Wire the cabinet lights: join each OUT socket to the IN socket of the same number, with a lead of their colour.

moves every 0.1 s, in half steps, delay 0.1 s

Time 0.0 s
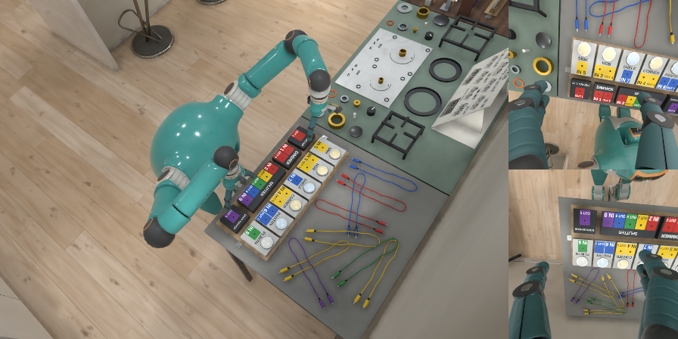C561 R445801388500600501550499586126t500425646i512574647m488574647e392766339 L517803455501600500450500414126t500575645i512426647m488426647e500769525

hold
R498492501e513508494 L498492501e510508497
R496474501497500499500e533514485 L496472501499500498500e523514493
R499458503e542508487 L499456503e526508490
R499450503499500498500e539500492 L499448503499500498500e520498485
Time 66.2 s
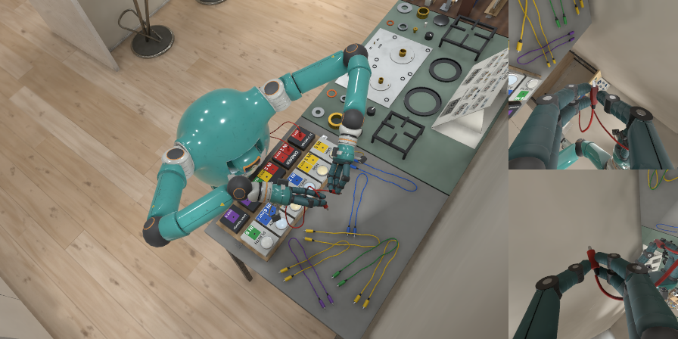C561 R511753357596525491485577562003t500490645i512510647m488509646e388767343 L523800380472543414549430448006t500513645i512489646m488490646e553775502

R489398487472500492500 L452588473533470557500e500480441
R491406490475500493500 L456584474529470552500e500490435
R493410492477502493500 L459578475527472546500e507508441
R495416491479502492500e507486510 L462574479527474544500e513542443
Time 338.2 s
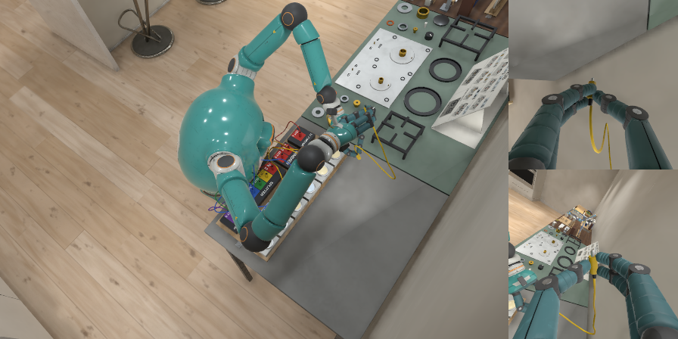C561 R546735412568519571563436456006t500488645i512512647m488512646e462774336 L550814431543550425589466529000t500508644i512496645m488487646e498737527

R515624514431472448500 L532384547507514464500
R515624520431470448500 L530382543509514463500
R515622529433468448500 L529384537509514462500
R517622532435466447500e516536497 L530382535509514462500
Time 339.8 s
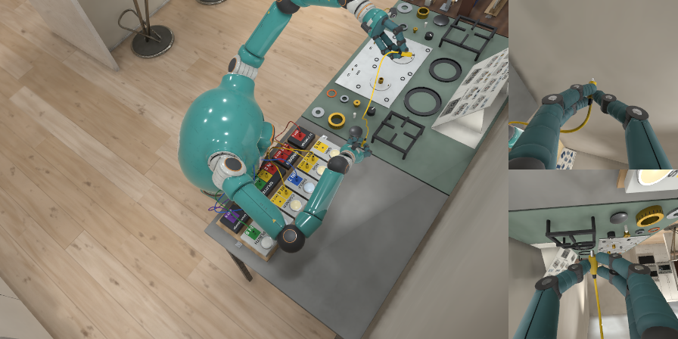C561 R559832448548554569419498558006t500488645i512512647m488512646e488809346 L574715453556518419511402486000t500508645i512497645m488487646e495740548

R500500500500500500500 L500498500
hold
hold
L500500500502500499500
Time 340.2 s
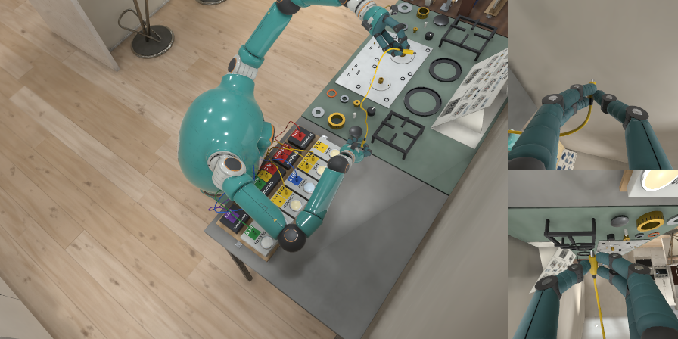C561 R559833449548554569418500557006t500488645i512512647m488512646e488809347 L575714453556517419510401486000t500508645i512497645m488487646e495740547

hold
hold
hold
Rt500509496i500492497m500493497
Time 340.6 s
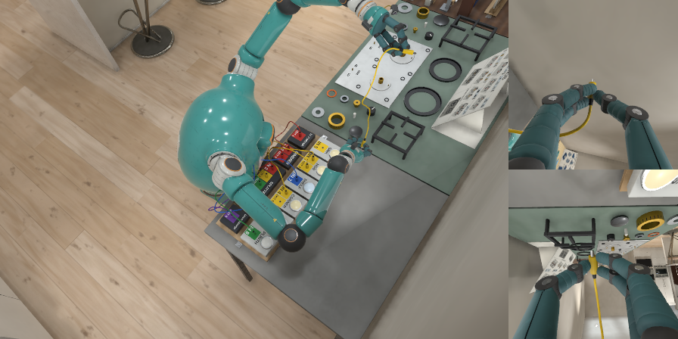C561 R559833449548554569418500558006t500488645i512512647m488512646e488809347 L575714453556518419510402485000t500508645i512497645m488487646e495740547

Rt500501500i500499500m500499500
R502498499t500499500i500501500m500501500
Rt500498500i500503500m500502500
Rt500497499i500504499m500504499
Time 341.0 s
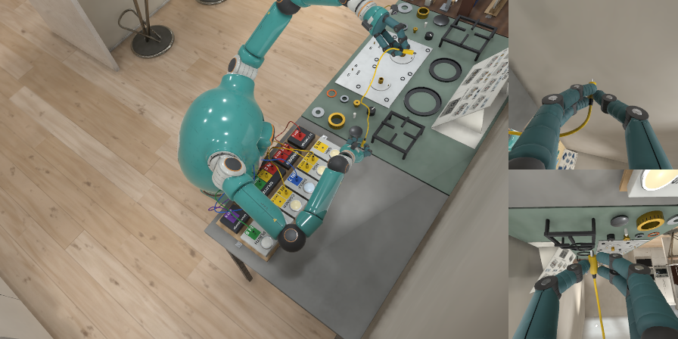C561 R559833448548554569418500558009t500487646i512513647m488513647e488809347 L575714453556517419510402485000t500508645i512497645m488487646e495740547

Rt500493500i500507500m500507500
Rt500488500i500512500m500511500
hold
Ri500506500
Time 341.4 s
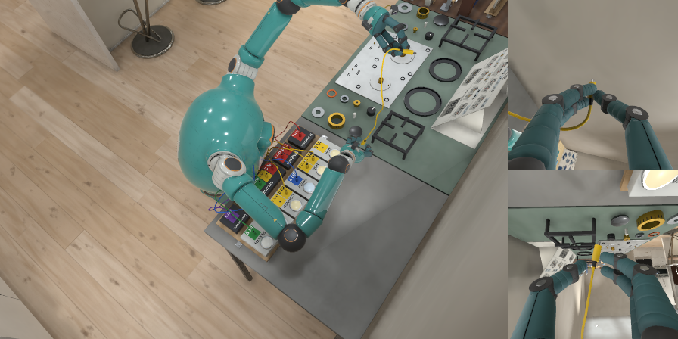C561 R559833448548554569418500558024t500479646i512520647m488520646e488809347 L575714453556517419510402485000t500508645i512497645m488487646e495740547

Rt500497500
hold
hold
hold
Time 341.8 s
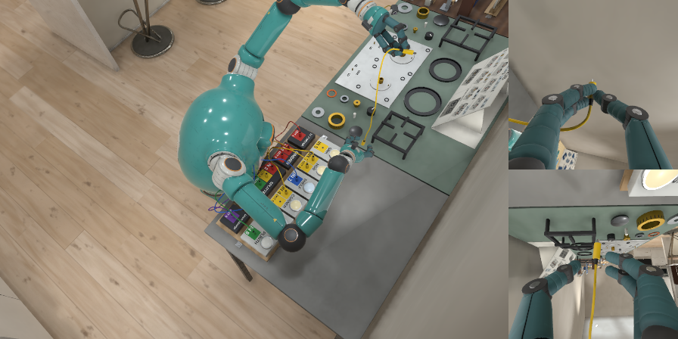C561 R559833448548554569418500558036t500473646i512526647m488525646e488809347 L575714453556517419510402485000t500508645i512497645m488487646e495740547

hold
R496506495
R490518488
R486528481
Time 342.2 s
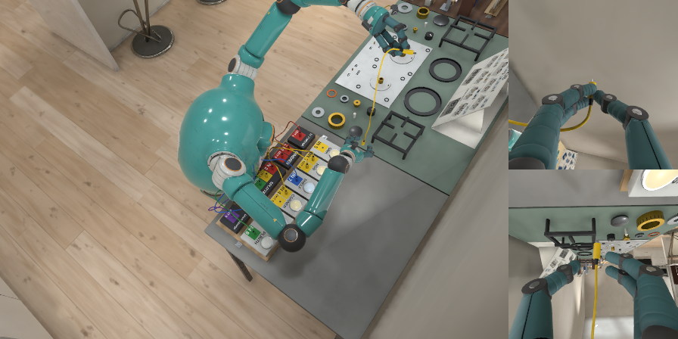C561 R559833448548554569418500558036t500473646i512526647m488525646e488809346 L575714453556517419510402485000t500508645i512497645m488487646e495740547

R485530478
R488522483
R495512491
hold
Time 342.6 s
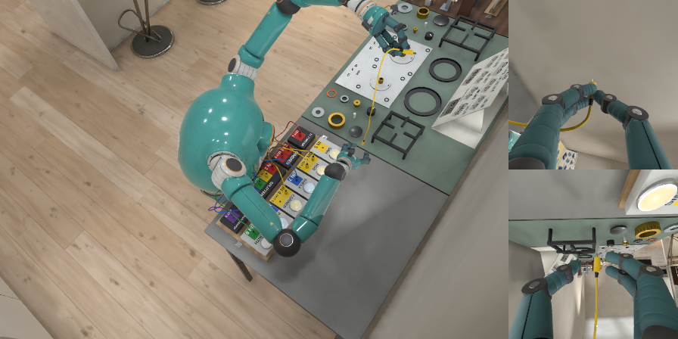C561 R556839444548554569418500558036t500473646i512526647m488525646e484811343 L575714453556518419510402485000t500508645i512497645m488487646e495740547

hold
hold
hold
hold
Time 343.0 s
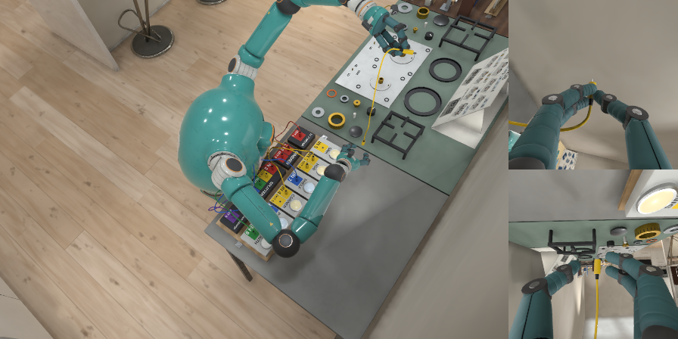C561 R556839444548554569418500558036t500473646i512526647m488525646e483811343 L575714453556517419510402485000t500508645i512497645m488487646e495740547

hold
R508496518513500500500t500504500i500496500m500496500
R518492536523500499500t500505500i500495500
R524492543519502500500t500505500m500496500
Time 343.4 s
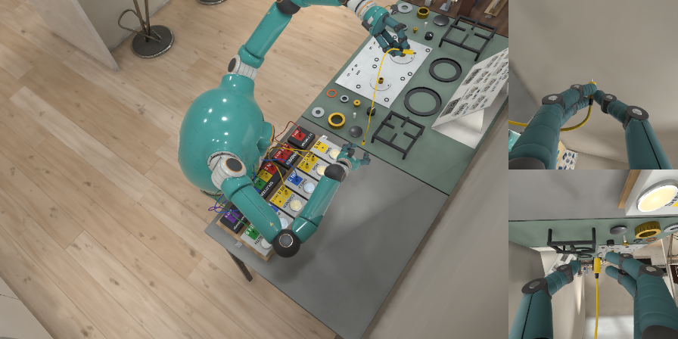C561 R557839447548550572418496557032t500475646i512524647m488524646e485814344 L575714453556517419510402485000t500508645i512497645m488487646e495740547

R525492540510502499500t500505499i500496499m500497500
R516494524504500499500t500501500i500499500
Rm500499500
R500500500
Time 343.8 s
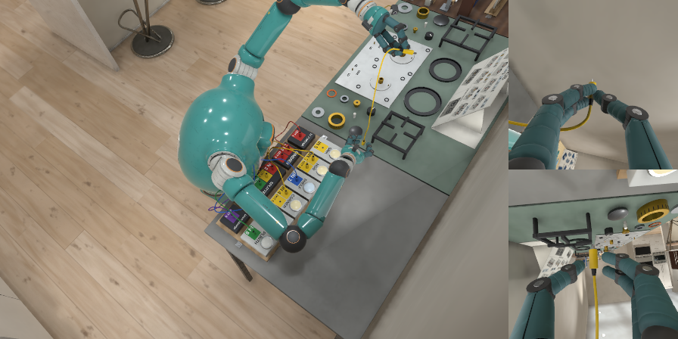C561 R561837453549545575419492557024t500479645i512520646m488521646e489817348 L575714453556518419510402485000t500508645i512497645m488487646e495740547

hold
hold
hold
Rt500505500i500495500m500496500
R500502500
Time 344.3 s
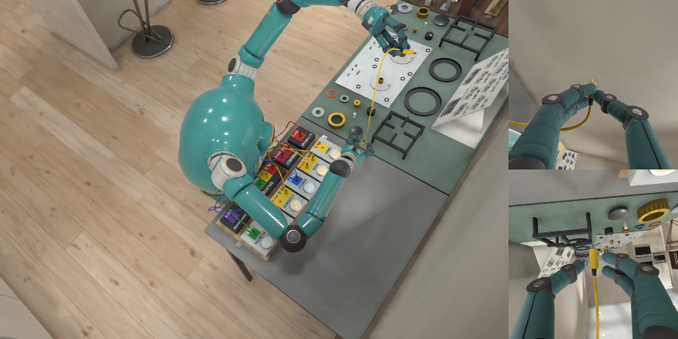C561 R561837453549545575419492557025t500479645i512521647m488520646e489817348 L575714453556517419510402485000t500508645i512497645m488487646e495740547

Rt500505500i500495500m500496500
Rt500505500i500495500m500496500
Rt500505500i500495500m500496500
Rt500505500i500495500m500496500
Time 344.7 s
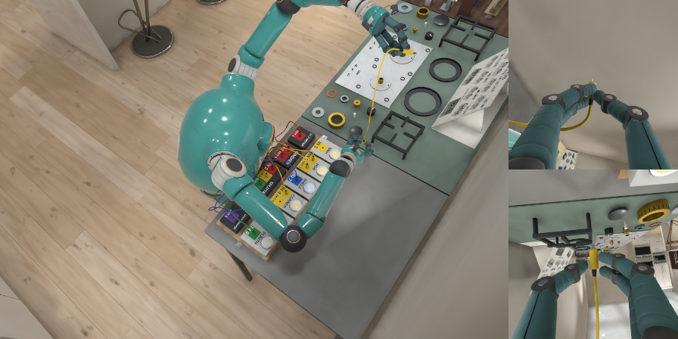C561 R561837453549545575419492557014t500485645i512515647m488516646e489817348 L575714453556518419510402485000t500508645i512497645m488487646e495740547

Rt500505500i500494500m500496500
Rt500499500i500500499m500496501
Ri500500499m500495500
Rt500506498i500494498m500498499
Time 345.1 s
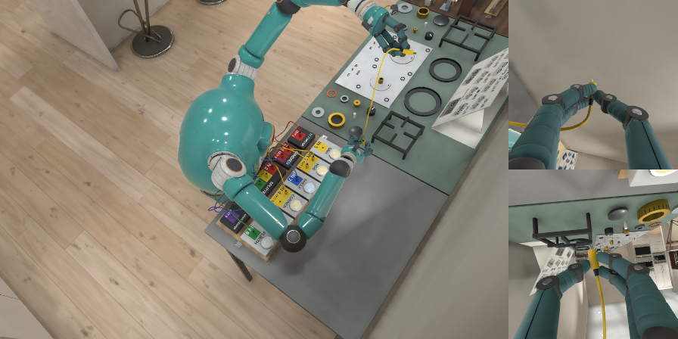C561 R561837453549545575419492557008t500487646i512512648m488512647e489817348 L575714453556517419510402485000t500508645i512497645m488487646e495740547

Rt500514495i500489497m500495497
Rt500516493i500489496m500494496
Rt500513494i500489495m500493496
Ri500488495
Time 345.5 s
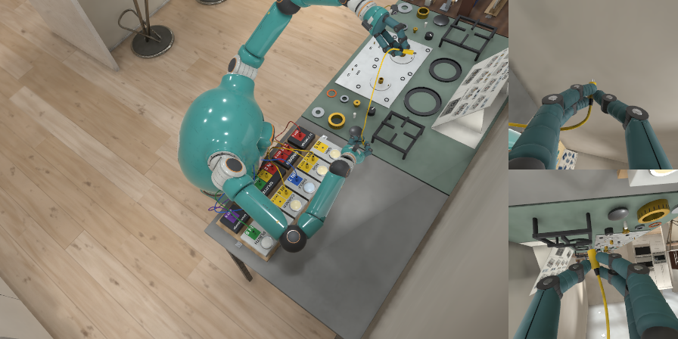C561 R561837453549545575419492557004t500490645i512512647m488510646e489817348 L575714453556517419510402485000t500508645i512497645m488487646e495740547

Rm500492497
hold
hold
R489500493498496501500 L492518507498502507500
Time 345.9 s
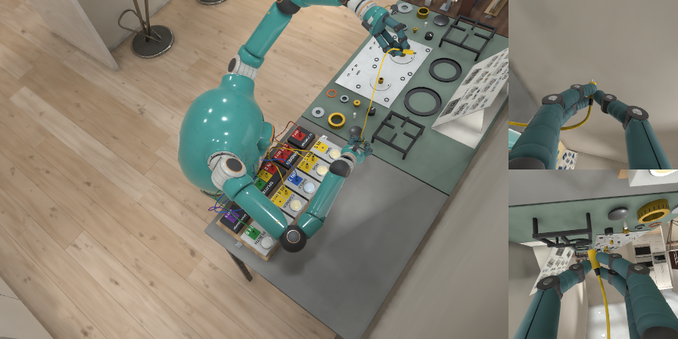C561 R561837453549545575419492557004t500490645i512512647m488510646e489817348 L575714453556517419510402485000t500508645i512497645m488487646e495740547

R479498486496492501500 L483542514499504515500
R463496476491484505500 L471572526498506528500
R447494466487476506500 L461596536499506538500
R432494457485470505500t500512494 L456608541501506542500t500495498i500502499
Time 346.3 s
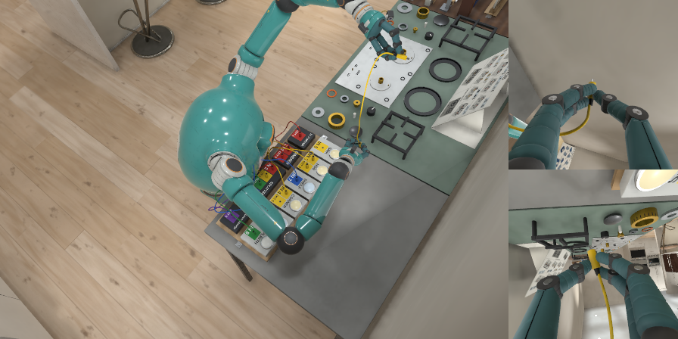C561 R556837450543548576415493552004t500490645i512512647m488510646e486814345 L571723456552523417521403486000t500508645i512497645m488488646e494742554

R422494451485464505500t500514493i500486494m500491496 L456612539501508544500t500493497i500503498m500509496
R418492448485460507500t500516493i500485494m500490496 L455612537502506546500t500491496i500504498m500511495
R418492448486460509500t500516492m500489495 L455614535502504547500t500490496i500505498m500512495
R421492450486460509500 L453616532504504547500t500489495i500505498m500513495e486526540
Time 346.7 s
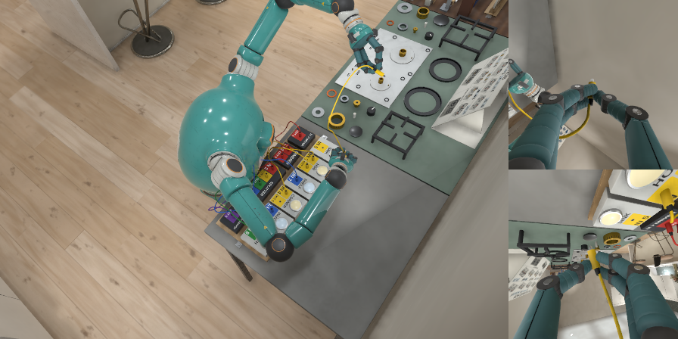C561 R540836440521558578405495530003t500491645i512512647m488510646e477810338 L561747465538537415550415485000t500508645i512498644m488488645e491749567

R424494451487460506500i500484493 L453614525508502544500t500487494i500506497m500514494
R424494451490460507500e469480482 L454610519509500541500t500488494
R421494450492460509500 L452612513510500543500t500488494m500515493
R418494448492460509500 L451616509510498545500
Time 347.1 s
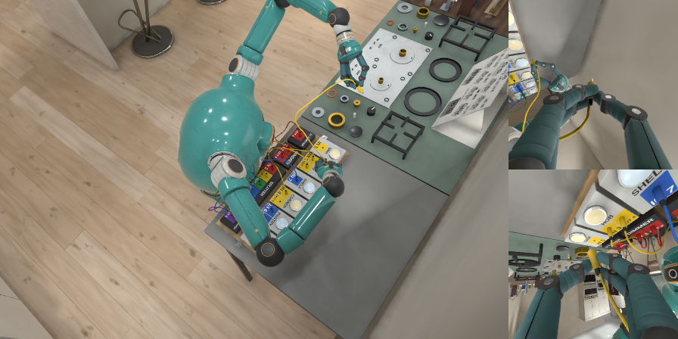C561 R522834429496566575400492502003t500491645i512512647m488510645e470806334 L550773471523551417575437482000t500507645i512499643m488488645e488755575

R419494450492458509500 L451618503512498544500
R420494448494458508500 L451616497514496544500
R420496448495458510500e476482491 L452614494515496541500e519504488
R418496448497458511500 L451616490517494541500e525502479
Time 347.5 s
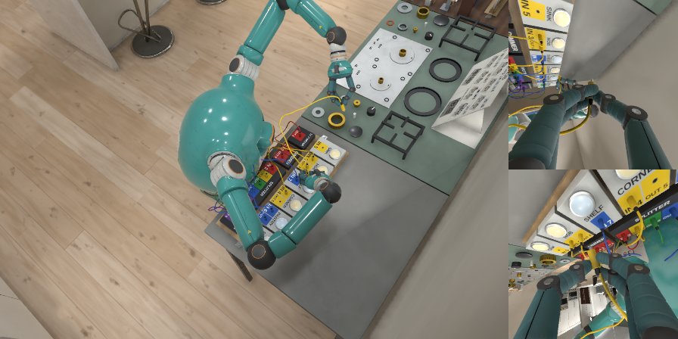C561 R504833417470568567405486472003t500491645i512512647m488510645e463802331 L539799472505563422592467480000t500507645i512499643m488488645e490759577

R422498451497458511500 L451618490517494541500e533506473
R428512458500458513500 L459614490518494536500
R439524465500460513500 L470598491516494531500
R455534477501474508500 L481580492510496518500
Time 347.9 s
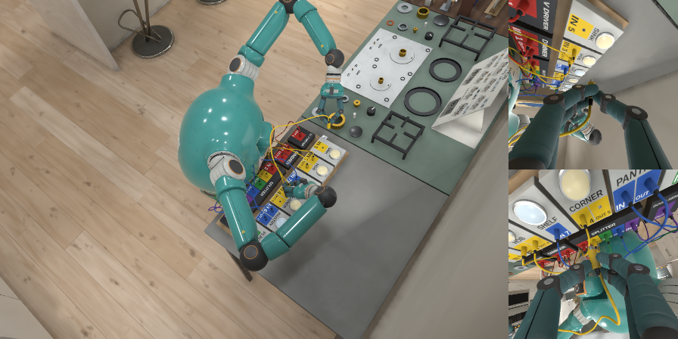C561 R486833406446566553420479444003t500491645i512512647m488510645e458800329 L528825470488571430598499482000t500507645i512499643m488488645e497760571

R469542487 L487566493
R480548496 L492562494
R488552502 L494562494
R495550504 L498558492
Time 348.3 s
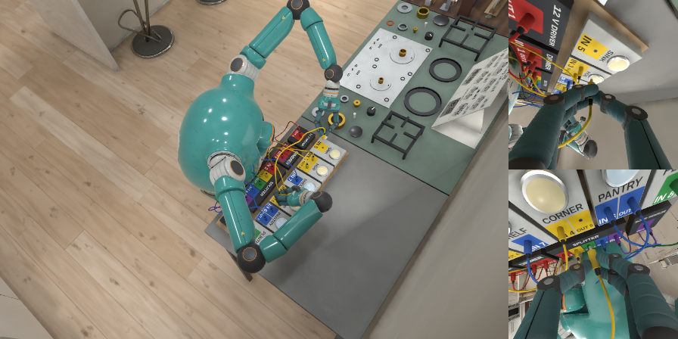C561 R478842403438564546427476435003t500491645i512512647m488510645e456802328 L524841468484572433598507484000t500507645i512499643m488488645e504765567

R499544504 L500550494
R501526502 L501530497
hold
R500500500
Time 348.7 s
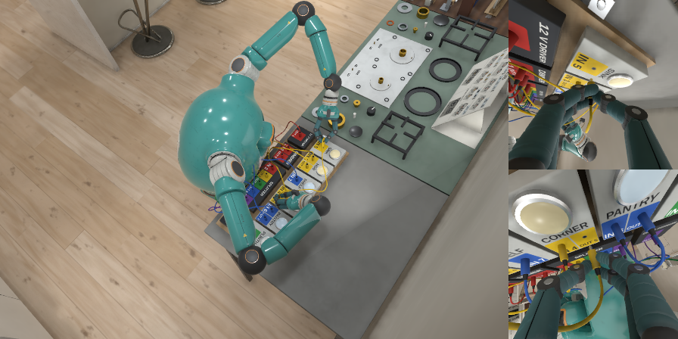C561 R477851403438563546427476435003t500491645i512512647m488510645e456807328 L524852467484572433598507484000t500507645i512499643m488488645e508770565

hold
hold
hold
hold
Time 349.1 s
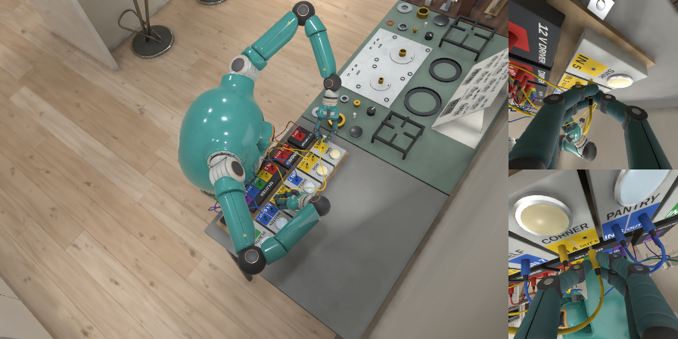C561 R477851403438564546427476436003t500491645i512512647m488510645e456807328 L524851467484572433598507484000t500507645i512499643m488488645e508770565

hold
hold
hold
hold
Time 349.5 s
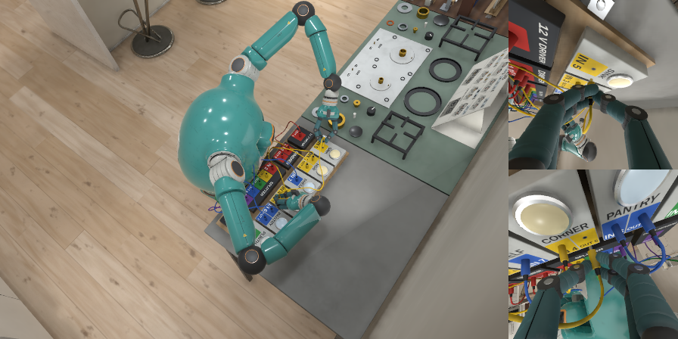C561 R477851403438564546427476436003t500491645i512512647m488510645e456807328 L524851467484572433598507484000t500507645i512499643m488488645e508770565

hold
hold
hold
hold
